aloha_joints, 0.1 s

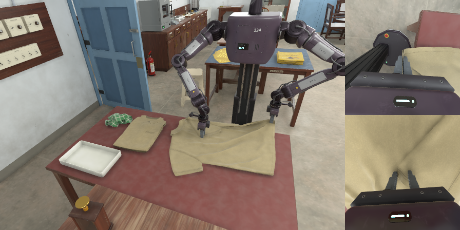R joints 47 41 -99 84 -46 -27 32, 364 -206 17, 2 0 -100, -100 -3 -2, 29. L joints 41 59 -125 118 -15 -50 31, 114 212 61, 0 -1 -100, 100 4 0, 2. Torso joints 942. Base. Camera 1441 124 932, -74 -38 -55, -41 91 -7
[0.712, 1.034, -2.173, 2.066, -0.267, -0.875, 0.542, 0.02, 0.824, 0.719, -1.734, 1.458, -0.796, -0.475, 0.563, 0.26, 0.942, 0.000, 0.000, 0.000]

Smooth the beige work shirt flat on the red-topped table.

[0.712, 1.035, -2.172, 2.067, -0.269, -0.875, 0.543, 0.02, 0.819, 0.727, -1.737, 1.471, -0.791, -0.483, 0.565, 0.17, 0.941, 0.000, 0.000, 0.000]
